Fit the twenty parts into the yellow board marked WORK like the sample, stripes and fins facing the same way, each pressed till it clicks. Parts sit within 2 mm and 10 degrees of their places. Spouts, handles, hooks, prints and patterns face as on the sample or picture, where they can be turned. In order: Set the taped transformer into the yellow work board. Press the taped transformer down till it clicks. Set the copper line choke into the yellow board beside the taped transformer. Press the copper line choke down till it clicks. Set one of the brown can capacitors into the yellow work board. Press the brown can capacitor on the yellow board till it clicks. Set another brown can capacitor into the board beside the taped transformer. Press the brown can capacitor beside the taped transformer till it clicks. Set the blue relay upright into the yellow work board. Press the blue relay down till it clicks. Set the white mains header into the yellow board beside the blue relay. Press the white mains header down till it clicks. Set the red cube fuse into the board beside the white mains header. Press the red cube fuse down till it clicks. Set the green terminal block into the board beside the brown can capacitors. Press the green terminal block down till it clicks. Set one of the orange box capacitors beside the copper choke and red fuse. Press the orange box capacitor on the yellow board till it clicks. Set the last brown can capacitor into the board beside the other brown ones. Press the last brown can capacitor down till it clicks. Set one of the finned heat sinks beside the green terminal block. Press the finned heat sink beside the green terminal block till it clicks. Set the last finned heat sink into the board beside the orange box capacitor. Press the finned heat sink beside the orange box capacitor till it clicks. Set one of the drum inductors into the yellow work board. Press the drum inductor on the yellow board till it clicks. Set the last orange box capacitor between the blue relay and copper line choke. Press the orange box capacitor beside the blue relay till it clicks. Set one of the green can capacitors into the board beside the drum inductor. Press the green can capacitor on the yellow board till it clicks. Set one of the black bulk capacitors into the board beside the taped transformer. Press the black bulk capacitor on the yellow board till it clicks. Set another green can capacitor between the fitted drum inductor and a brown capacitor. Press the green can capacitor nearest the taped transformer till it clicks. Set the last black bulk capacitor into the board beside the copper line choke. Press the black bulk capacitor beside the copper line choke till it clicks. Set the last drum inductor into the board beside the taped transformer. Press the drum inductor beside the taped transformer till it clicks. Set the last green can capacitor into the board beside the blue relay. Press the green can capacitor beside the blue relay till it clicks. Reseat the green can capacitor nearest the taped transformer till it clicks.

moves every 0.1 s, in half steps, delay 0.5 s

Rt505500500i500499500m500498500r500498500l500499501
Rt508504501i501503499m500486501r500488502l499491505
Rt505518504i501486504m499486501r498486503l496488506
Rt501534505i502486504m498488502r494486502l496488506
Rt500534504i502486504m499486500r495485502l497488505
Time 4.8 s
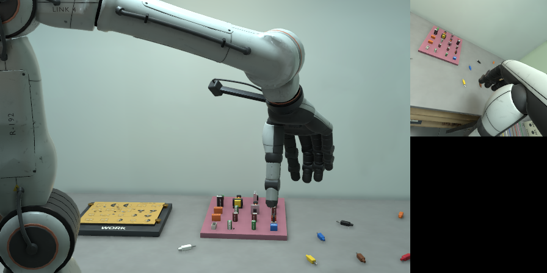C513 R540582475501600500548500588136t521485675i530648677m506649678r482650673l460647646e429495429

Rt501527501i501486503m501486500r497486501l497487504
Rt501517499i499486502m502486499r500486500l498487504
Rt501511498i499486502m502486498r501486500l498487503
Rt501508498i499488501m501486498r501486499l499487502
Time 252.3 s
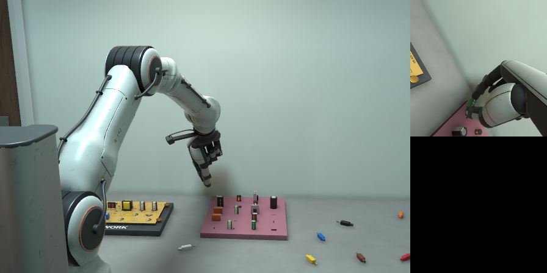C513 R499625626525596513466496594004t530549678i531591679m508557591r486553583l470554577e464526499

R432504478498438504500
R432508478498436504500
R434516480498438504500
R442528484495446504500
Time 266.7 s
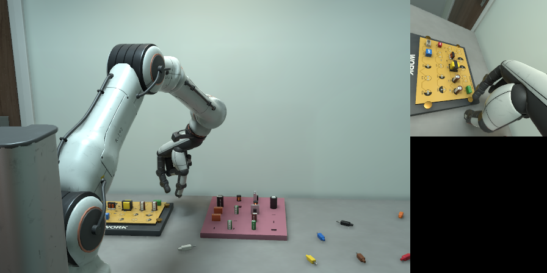C513 R480627606501600504437498577011t530541677i530590678m508557591r486553583l470554577e466521493

R557514465499544493500
R543520474498534494500
R530524480499524496500
R515524490499514496500
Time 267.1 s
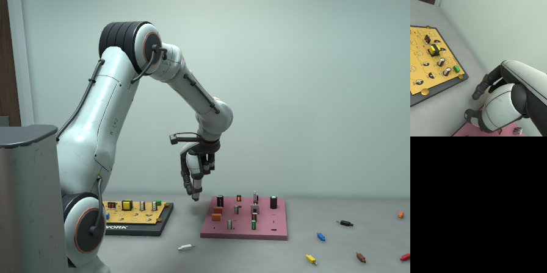C513 R496627596504600503475498597011t530542677i530590678m508557591r486553583l470554577e465513483

R506518495
R502510499499500498500
hold
hold
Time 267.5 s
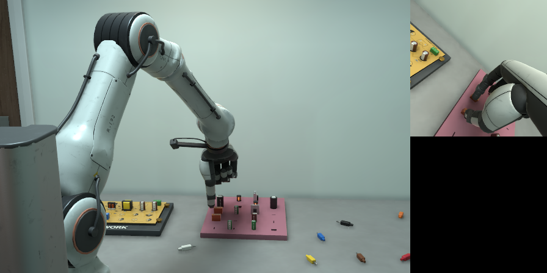C513 R508631590506600501506499600011t530542677i530590678m508557591r486553583l470554577e465511480

hold
Rt500511500
hold
hold
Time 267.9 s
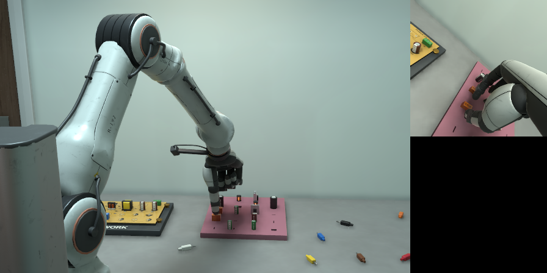C513 R509634589507600500510499599011t530542677i530590678m508557591r486553583l470554577e465511481

hold
hold
hold
hold
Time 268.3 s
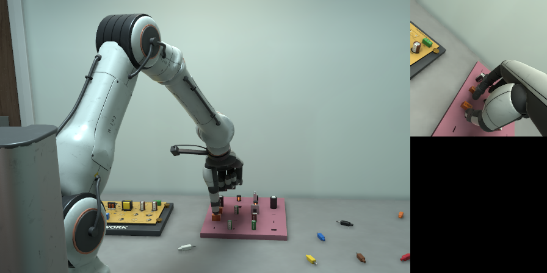C513 R509634589507600500510500600003t530549677i530590678m508557591r486553583l470554577e465511481

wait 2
R499506496
R498516494
R497524497
R499526498
R500522500
R500514500
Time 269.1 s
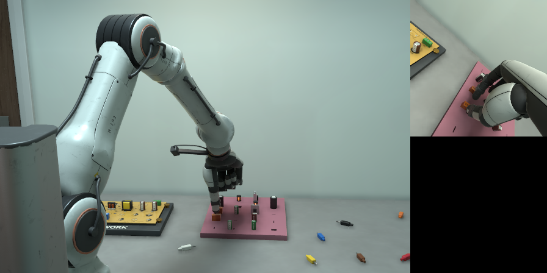C513 R509635589508600500510500600000t530553677i530590678m508557591r486553583l470554577e465512481

R500506500
hold
R499498498
hold
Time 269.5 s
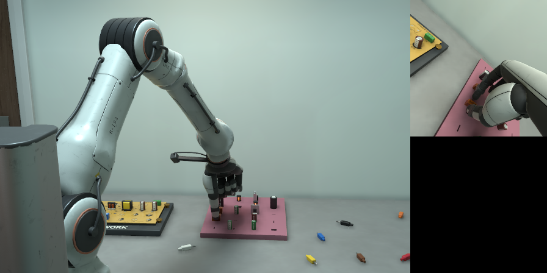C513 R509640588507600500510500600000t530553677i530590678m508557591r486553583l470554577e466514484

hold
hold
hold
hold
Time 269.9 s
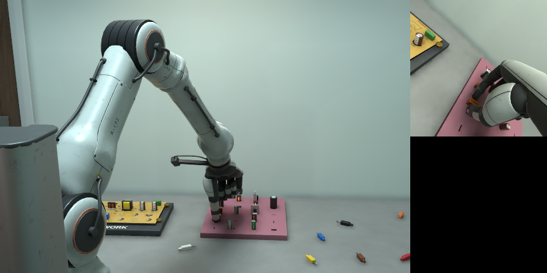C513 R509641589507600500510500600000t530553677i530590678m508557591r486553583l470554577e467514484

hold
hold
hold
hold
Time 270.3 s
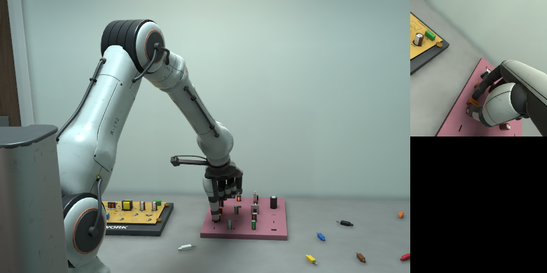C513 R509641589507600500510500600000t530553677i530590678m508557591r486553583l470554577e467514484

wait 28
Ri501496500
hold
Ri501496499
Ri500495499
Ri499495499
hold
Rt500501500i499495499
Rt501503500i500494498
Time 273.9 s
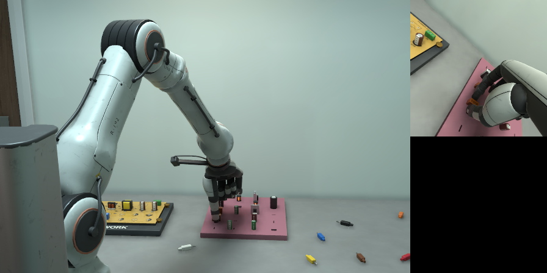C513 R509641589507600500510500600000t530553677i531587678m508557591r486553583l470554577e467514484

Rt501504499
Rt501506499
hold
hold
